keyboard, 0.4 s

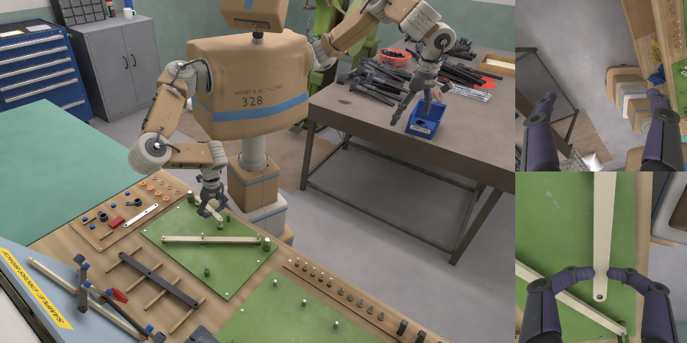R -138 858 843, -1 100 1, 76 0 65, 14, tips 0 -16 130, 0 15 131. L 491 467 900, 0 100 0, -87 0 -49, 126, tips 0 75 146, 0 -74 147. Base. Camera 900, 2 61 79, 100 -3 0

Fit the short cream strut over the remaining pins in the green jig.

R> f12 x14
